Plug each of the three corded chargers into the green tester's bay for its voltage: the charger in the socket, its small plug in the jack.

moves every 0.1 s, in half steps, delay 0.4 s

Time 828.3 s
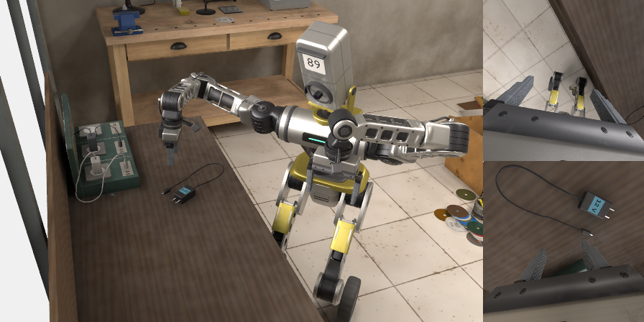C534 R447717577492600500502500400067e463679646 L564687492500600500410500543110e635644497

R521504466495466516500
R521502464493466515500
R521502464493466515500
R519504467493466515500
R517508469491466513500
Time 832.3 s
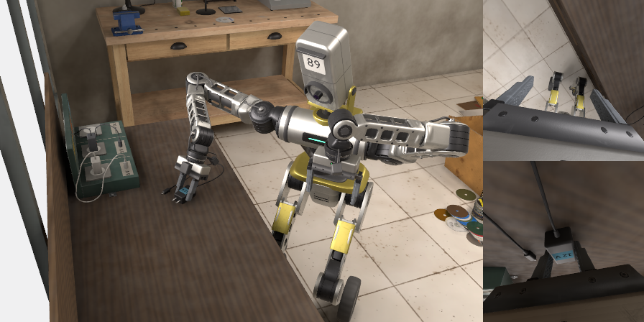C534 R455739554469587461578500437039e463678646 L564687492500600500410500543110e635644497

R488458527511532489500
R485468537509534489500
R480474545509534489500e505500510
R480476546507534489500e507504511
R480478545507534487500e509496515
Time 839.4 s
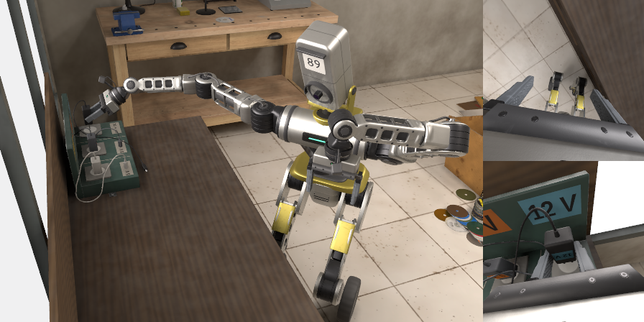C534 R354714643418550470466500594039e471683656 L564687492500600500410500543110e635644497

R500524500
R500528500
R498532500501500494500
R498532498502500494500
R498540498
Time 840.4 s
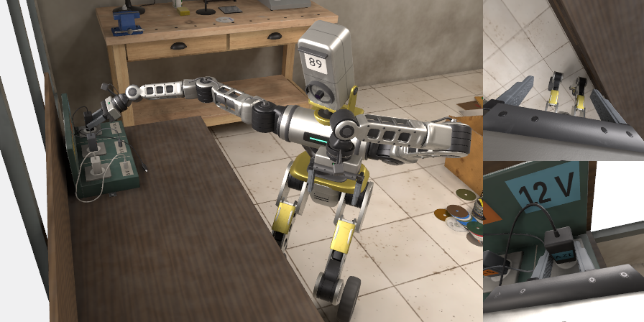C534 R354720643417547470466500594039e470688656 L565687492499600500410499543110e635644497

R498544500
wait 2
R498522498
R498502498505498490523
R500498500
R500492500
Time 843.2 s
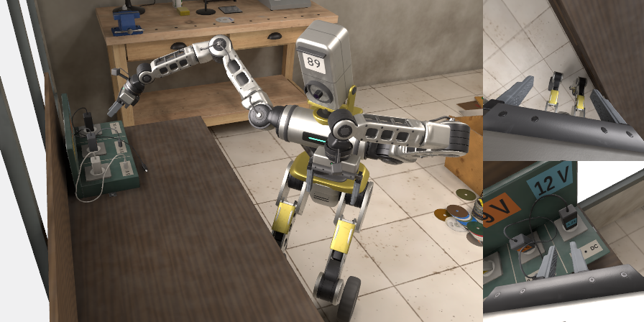C534 R380706638434575498497500600026e485643649 L564687492500600500410500543110e635644497

R540504459492528475500e488510499
R542504459492528475500e486514505
R542502457492526475500e484518505
R542502457490526475500e484518503
R540504457490528477500e484512497
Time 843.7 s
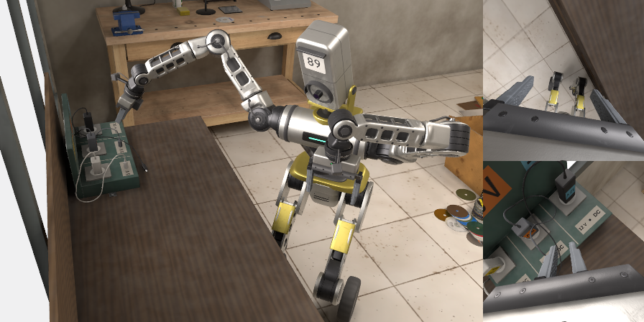C534 R392707625457590511526501597023e482635637 L564687492500600500410500543110e635644497

R538508457488528477500e482516500
R538514459486526477500e482520504
R533524465486526479500
R529534466484528481500
R527542470484528481500
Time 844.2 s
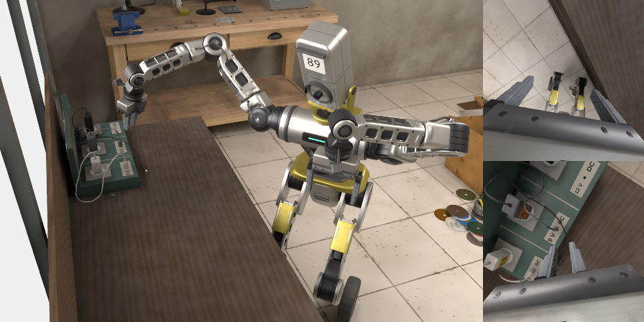C534 R404707613482598511551500586023e477639637 L564687492500600500410500543110e635644497

R524544472481526482500
R520544476481526482500
R516544479481526484500
R509542487481524486500
R505536492483522489500
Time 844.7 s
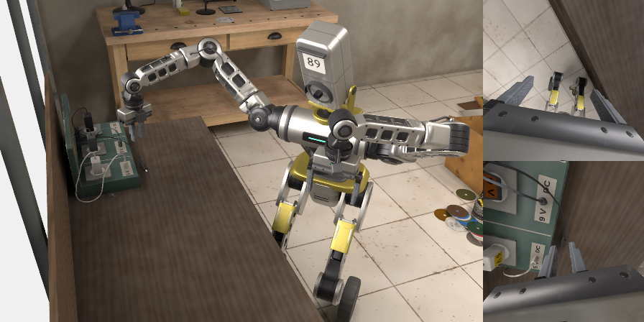C534 R412715605501600499570500572023e474644637 L564687492500600500410500543110e635644497

R500526496487516493500
R500516496492510495500
R500506498
hold
R500500500500500500500
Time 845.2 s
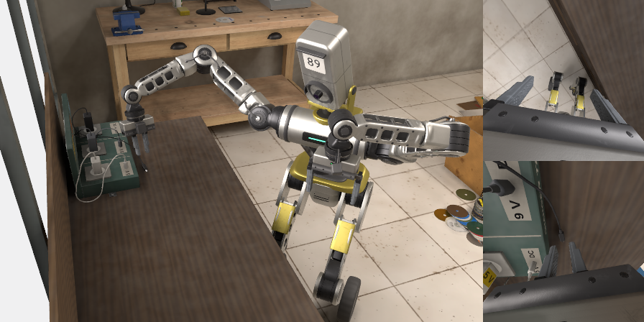C534 R415726600513597480585500553023e470651641 L564687492500600500410500543110e635644497

hold
R500502500
R500512498496498498500
R502526496494496498500
R502542494496496498500
R505548492496496498500
R502540494
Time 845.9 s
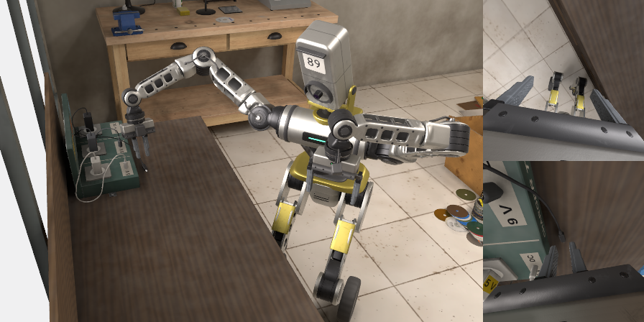C534 R415729599514596476587500549023e469654642 L564687492500600500410500543110e635644497

R502526496
R500512498
hold
hold
R500500500500500500477
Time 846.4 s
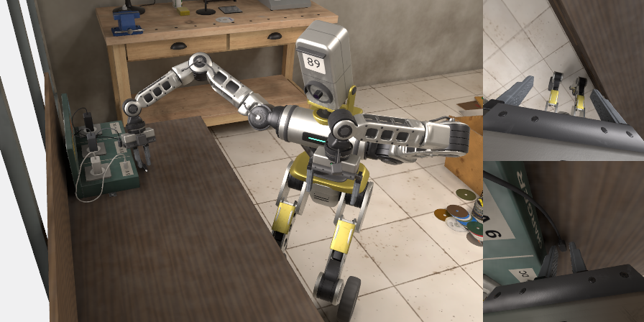C534 R416739598517595472586500552023e466659642 L564687492500600500410500543110e635644497

hold
hold
hold
hold
hold
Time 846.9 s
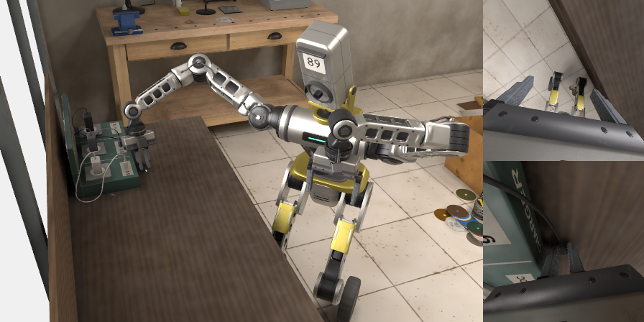C534 R416740598516595472586500552012e466659642 L564687492500600500410500543110e635644497

R500488502504498502500
R500476502506496504500
R498456504511492507500
R495440510515490509500
R493430517519486514500
R488426523523484516500
R484426527525482518500
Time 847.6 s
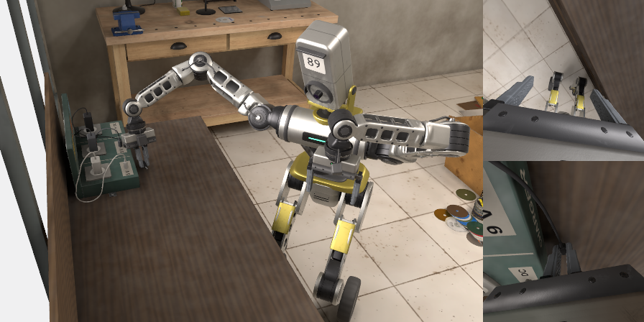C534 R416735598514596478584500555012e468656641 L564687492500600500410500543110e635644497

R481430531524482520500
R477440538522482522500
R472452546522482522500e525466492
R465468555522482522500e522474496
R460484565522482524500
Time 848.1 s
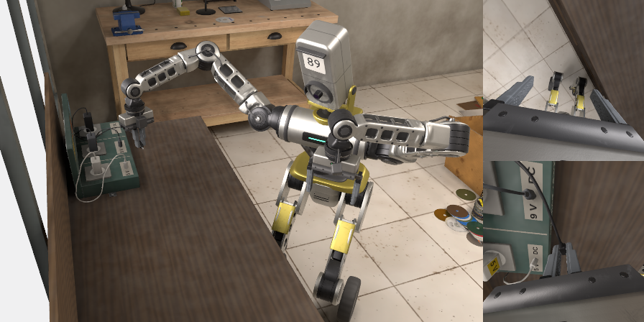C534 R412715605500600500574500567012e474644639 L564687492500600500410500543110e635644497

R456494571522482526500
R454496572520482526500
R454496572518482526500
R454496572518482528500
R456498571518482528500
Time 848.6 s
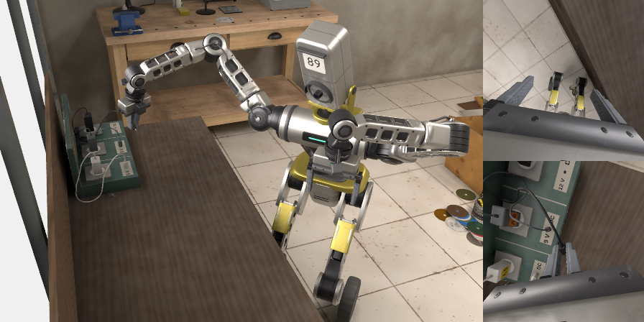C534 R402707621476595519562500579012e480639639 L564687492500600500410500543110e635644497

R456504569518482528500e513498511
R459514563516482529500
R461524555514482529500
R464534543512484529500
R467542531510484527500
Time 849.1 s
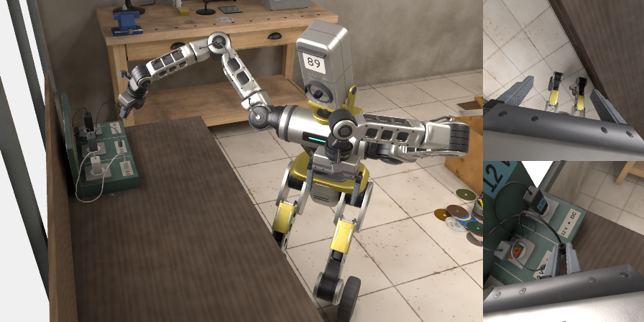C534 R390707641449582528547499588012e483639644 L564687492500600500410500543110e635644497

R470542518508484525500
R475536508506486521500
R482524502505492516500
R488512501503496510500
R494504499
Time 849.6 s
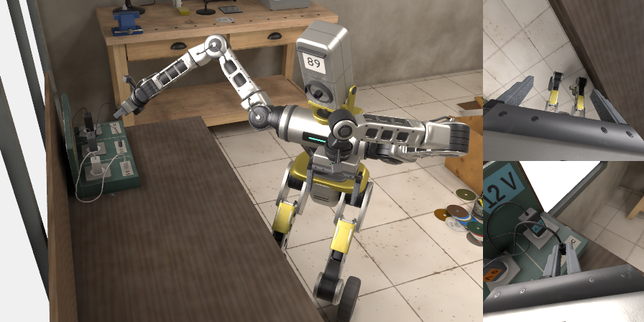C534 R381715652428564526533499594012e482641645 L564687492500600500410500543110e635644497

R498500500502498502500
hold
R500500500500500500500
hold
hold
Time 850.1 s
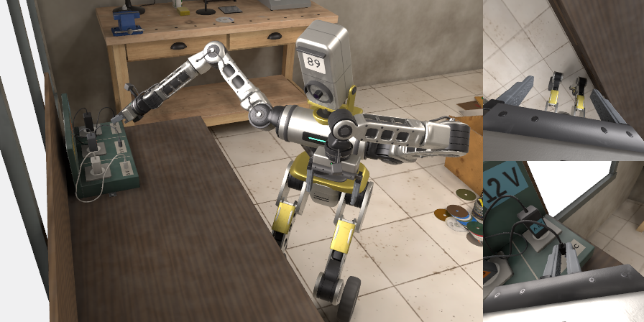C534 R377720652420555523527499596012e481651653 L564687492500600500410500543110e635644497

R500500500
R500508500
R498516500
R498520500
R500522500
R500522500
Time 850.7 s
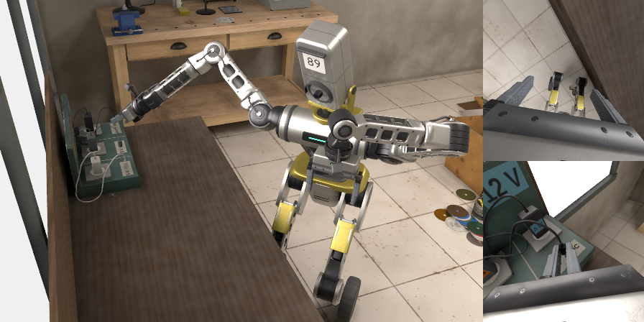C534 R377720652420555523527499596012e480651653 L564687492500600500410500543110e635644497

R500520500
R500526500
R500530500498500496500
R500530500499500494500
R500530500499500492500
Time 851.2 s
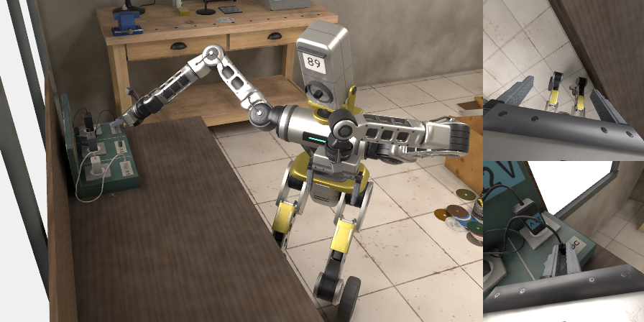C534 R377725652419554523527500596012e479655655 L564687492500600500410500543110e635644497

R500528500
R500528500
hold
hold
R500514500
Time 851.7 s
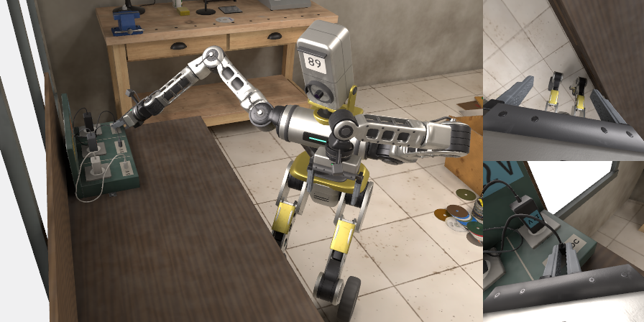C534 R377726652419554523527500596012e479657655 L564687492500600500410500543110e635644497

R500504500499500494522
R500502500
R502500500500500496500
hold
hold
R508494499
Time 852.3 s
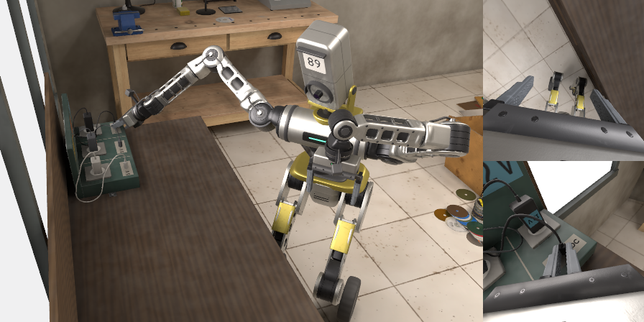C534 R377726652420555523527500596027e479655654 L564687492500600500410500543110e635644497

R518486496
R537474489
R551464484500500500514
R558450483
R557446485500500500530
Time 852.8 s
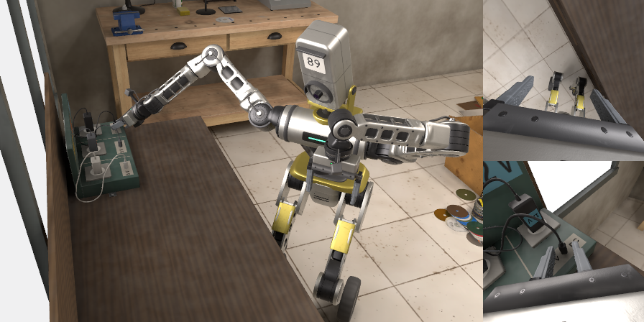C534 R379725652421556523527499596034e481653654 L564687492500600500410500543110e635644497

R543454488
R527464492
R521470494e531492509
R521468494500500500512e540540552
R520470496e538574573
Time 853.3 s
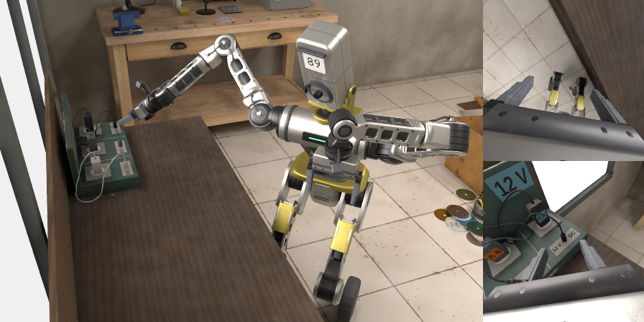C534 R393713648420556523527499596078e494642655 L564687492500600500410500543110e635644497

R518474496e529576561
R512482497e517552536
R506492499e507522515
hold
hold
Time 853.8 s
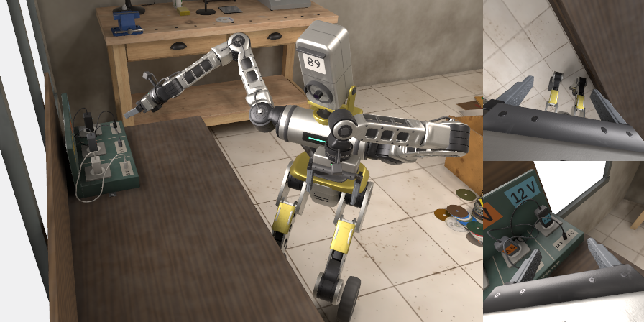C534 R399704646421556523528500596090e503652667 L564687492500600500410500543110e635644497

hold
hold
hold
hold
hold
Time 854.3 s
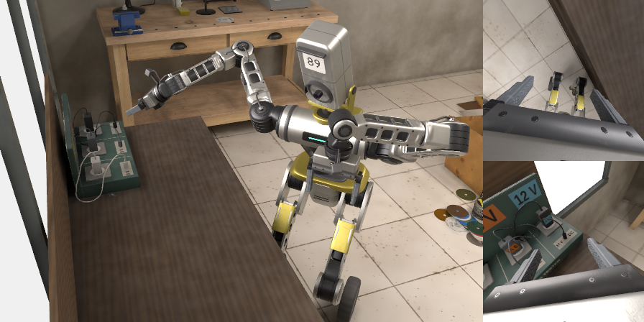C534 R400703646421556523528499596090e504655668 L564687492500600500410500543110e635644497

hold
hold
hold
hold
hold
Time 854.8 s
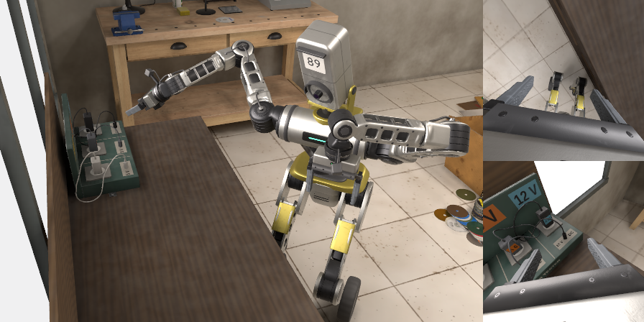C534 R400703646421556523528499596090e504655668 L564687492500600500410500543110e635644497

done
